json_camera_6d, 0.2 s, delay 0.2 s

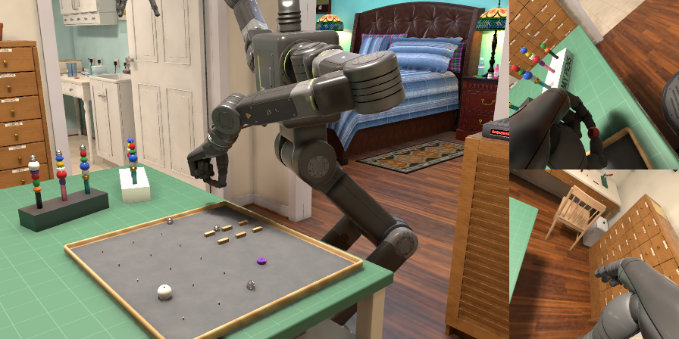R -381 -517 1598, 1 96 28, -97 8 -24, 96, tips 15 -12 123, 21 106 124, 4 106 125, -13 107 122, -28 104 102. L -100 44 1163, 1 96 28, 63 21 -75, 4, tips 18 -33 106, 18 -59 108, 6 -45 63, -10 -42 56, -22 -42 51. Base. Camera 423, -1 -96 -28
{"right": {"position": [-0.381, -0.517, 1.598], "rotation": [0.257, 0.265, -0.929, -0.966, 0.077, -0.245], "gripper": 0.096, "thumb": [0.015, -0.012, 0.123], "index": [0.021, 0.106, 0.124], "middle": [0.004, 0.106, 0.125], "ring": [-0.013, 0.107, 0.122], "little": [-0.028, 0.104, 0.102]}, "left": {"position": [-0.100, 0.044, 1.163], "rotation": [0.775, -0.178, 0.606, 0.632, 0.211, -0.746], "gripper": 0.004, "thumb": [0.018, -0.033, 0.106], "index": [0.018, -0.059, 0.108], "middle": [0.006, -0.045, 0.063], "ring": [-0.010, -0.042, 0.056], "little": [-0.022, -0.042, 0.051]}, "base": [0.000, 0.000, 0.000]}

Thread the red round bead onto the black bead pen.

{"right": {"position": [-0.381, -0.517, 1.598], "rotation": [0.257, 0.265, -0.930, -0.966, 0.078, -0.245], "gripper": 0.096, "thumb": [0.015, -0.012, 0.123], "index": [0.021, 0.106, 0.124], "middle": [0.004, 0.106, 0.125], "ring": [-0.013, 0.107, 0.122], "little": [-0.028, 0.104, 0.102]}, "left": {"position": [-0.173, -0.008, 1.214], "rotation": [0.774, -0.179, 0.607, 0.633, 0.211, -0.745], "gripper": 0.000, "thumb": [0.018, -0.036, 0.105], "index": [0.019, -0.054, 0.105], "middle": [0.006, -0.044, 0.064], "ring": [-0.011, -0.043, 0.056], "little": [-0.022, -0.041, 0.051]}, "base": [0.000, 0.000, 0.000]}
